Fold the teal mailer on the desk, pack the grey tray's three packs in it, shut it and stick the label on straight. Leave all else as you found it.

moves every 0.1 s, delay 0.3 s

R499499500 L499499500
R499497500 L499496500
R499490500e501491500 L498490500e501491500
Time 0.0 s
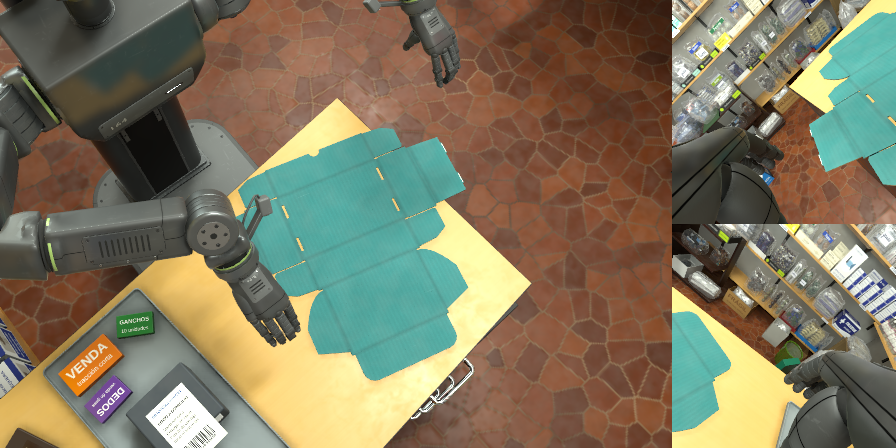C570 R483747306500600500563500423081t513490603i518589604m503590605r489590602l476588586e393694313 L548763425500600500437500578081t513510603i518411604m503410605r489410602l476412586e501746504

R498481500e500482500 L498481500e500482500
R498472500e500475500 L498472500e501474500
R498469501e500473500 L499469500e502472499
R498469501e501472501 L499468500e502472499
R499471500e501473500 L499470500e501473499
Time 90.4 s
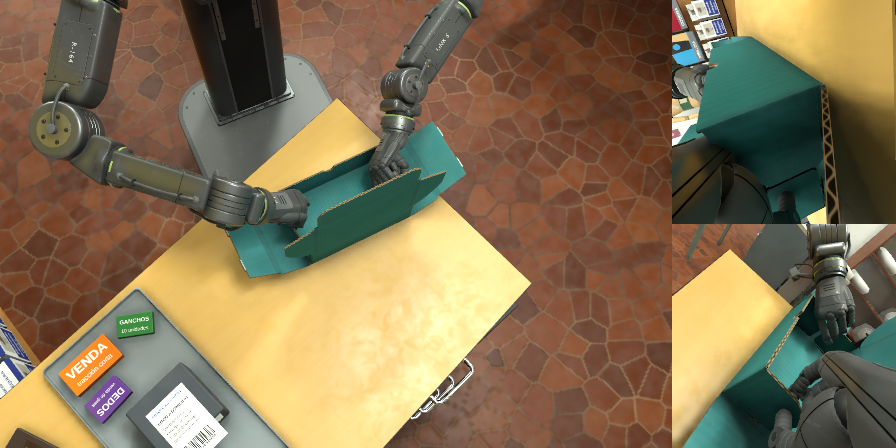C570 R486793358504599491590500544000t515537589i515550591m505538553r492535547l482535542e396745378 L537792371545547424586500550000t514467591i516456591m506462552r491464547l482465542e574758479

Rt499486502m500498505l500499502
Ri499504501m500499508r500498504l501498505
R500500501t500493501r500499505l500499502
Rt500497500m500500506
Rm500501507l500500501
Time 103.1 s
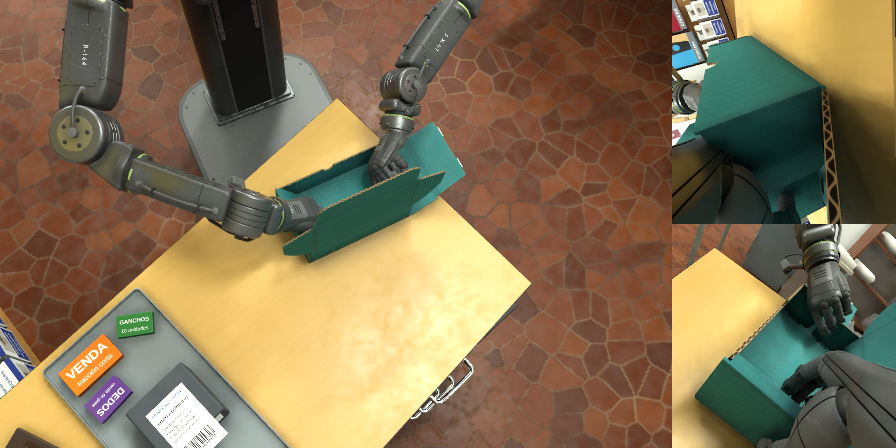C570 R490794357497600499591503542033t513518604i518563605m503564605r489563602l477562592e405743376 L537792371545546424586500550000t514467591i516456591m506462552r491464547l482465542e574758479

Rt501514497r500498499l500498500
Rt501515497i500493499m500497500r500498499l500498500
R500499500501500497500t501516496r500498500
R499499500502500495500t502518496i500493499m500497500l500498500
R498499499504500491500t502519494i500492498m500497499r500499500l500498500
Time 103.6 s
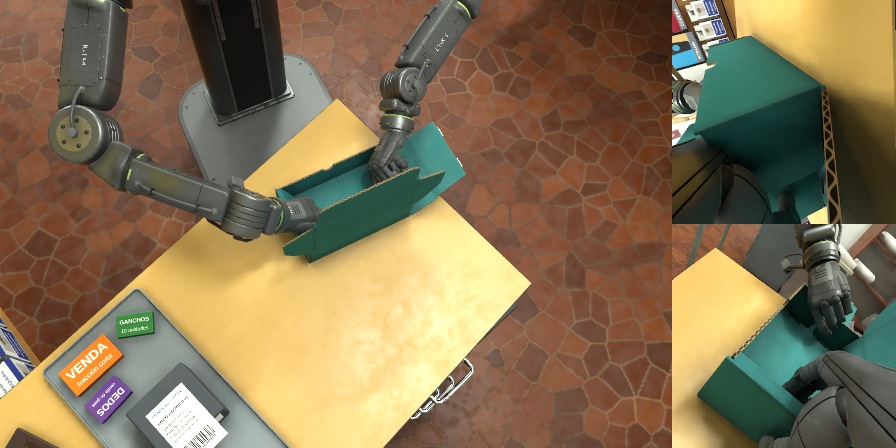C570 R490794356497600499591503542026t512520604i517557604m503560604r489560602l476559592e405744376 L537792371545546424586499550000t514467591i516456591m506462552r491464547l482465542e574758479

R498499499506500489500t502520494i499492498m500496499r500498500l500497500
R498499499506500487500t502520493i499491497m500496499r500498500
R498498500507500486500t503520494i499492498r500498500l501498500
R497498500507500485500t503520493i500491498m500497500r500497500l501498500
R497498499507500485500t503521492i500492498m500497500l500497500
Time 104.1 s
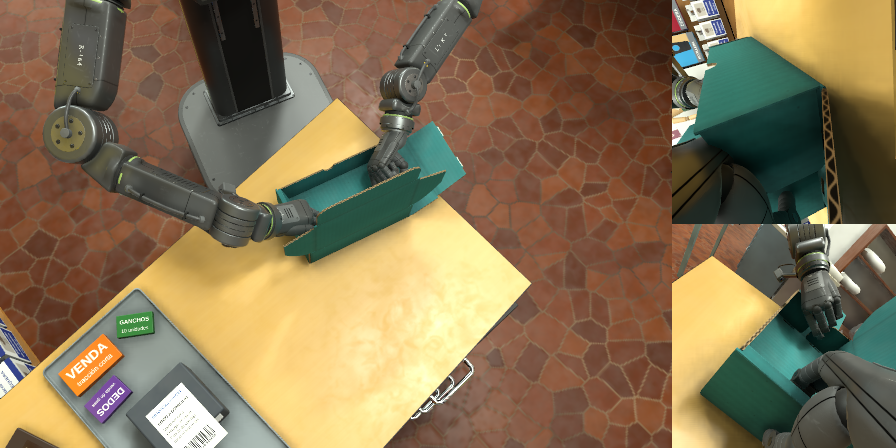C570 R489794356507600503590492542015t512526603i517552604m503555603r489558602l476556592e402745377 L537792371545546424586499550000t514467591i516456591m506462552r491464547l482465542e574758480

R498498499507500486500t503520492i500491497m500496500r500497499l500497500
R498498499506500488500t503520491i500490496m500496499r500497499
R499497499504500491500t503522490i500489496m500496499
R499497499503500494500t503524489i500489496
R499497499502501496500t503525488i499488495m500497499r500499500l500496499
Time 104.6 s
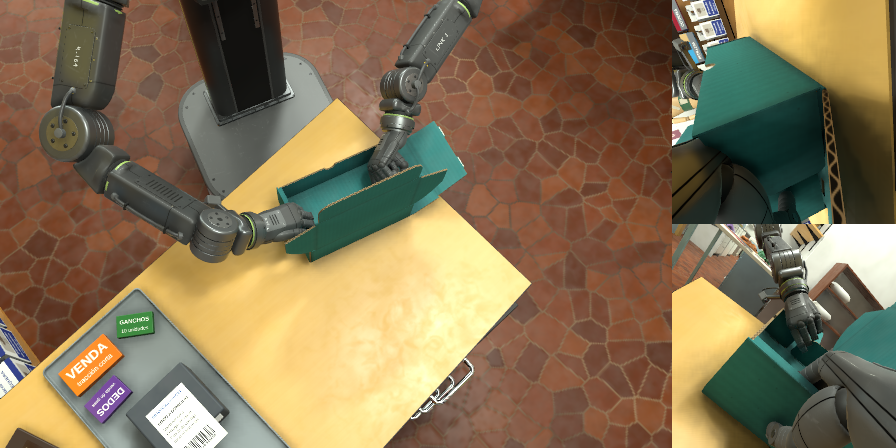C570 R488793355527595513586470540006t512531603i517548604m503550603r489554601l477554592e398751381 L537792371545546423586500550000t514467591i516456591m506462552r491464547l482465542e574758480

Rt503526487m500497499r500498500
Rt503527486m500496498
Rt504528485i499487494l500497500
Rt504529485i499486494r500498500
Rt504529484
R500501499499501502500t503527486i500487494
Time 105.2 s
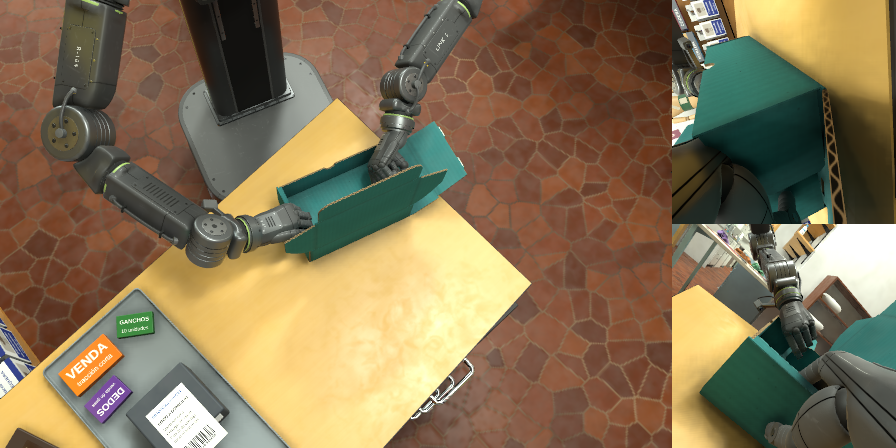C570 R488793356532593516584464540005t513531603i517548604m503549603r489551601l477555592e397753382 L537792371545546423586500550000t514467591i516456591m506462552r491464547l482465542e574759480

R501506500496501509500t503522490i501490496m501497499e503491494
R502510500493501514500t502518492i502492497m501498499
R503513501492501516500t502515494l500498500
R503517501493501515500t501512496i501492498m500498499
R503520501493501514500t500509497i500493498
R502518501495501511500t500508498l500498500
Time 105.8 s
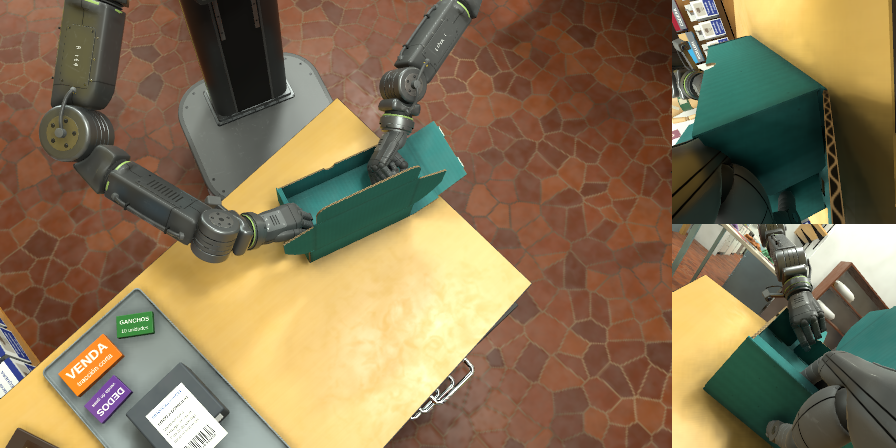C570 R487794355521597510588476542004t513533602i517549604m504550604r489551602l477553592e398750380 L537792371545546424586499551000t514467591i516456591m506462552r491464547l482465542e574759480

Ri499496498
R500512500499500504500t502511496i499495498m500500501
Rl500499500
Rt502511496
Ri500496499
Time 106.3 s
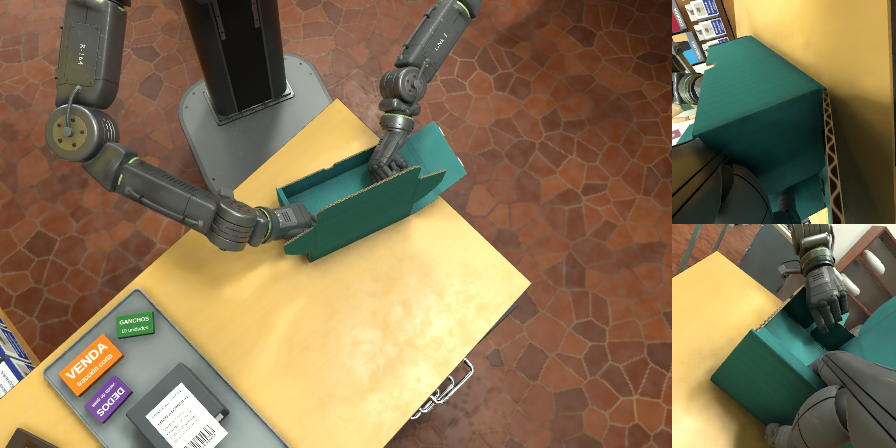C570 R488797355506600503590493542006t512530603i518548604m504549603r489550601l477551592e402747378 L537792371545546424586499551000t514467591i516456591m506462552r491464547l482465542e573759479

R499511500l500499500 Lt503484488i503513490
Rm500501500 Lt501494497i501505497
R499511500 Lt500501500i500499500
Lt500502500
Lt500502500i499497500
Lt500502500
Lt500505499i499494500m500500501r500501501l500501501
Lt500511499i499490500m500499504l501502502
Lt500509499m500501505r500500504l500501504
